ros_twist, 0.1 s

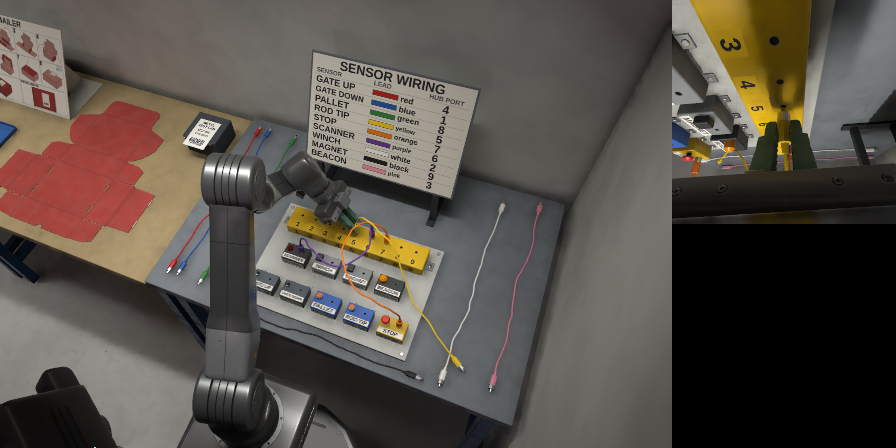R 606 -71 905, -4 -60 -80, 100 -5 0, 13. Base. Camera -119 -367 2116, 49 24 -84, 34 -94 -6

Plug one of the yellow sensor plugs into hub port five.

twist: {linear: {x: -0.002, y: -0.001, z: -0.029}, angular: {x: 0.00, y: 0.00, z: 0.00}}
gripper: {position: 0.000}
cmd_vel: {linear: {x: 0.000, y: 0.000}, angular: {z: 0.00}}
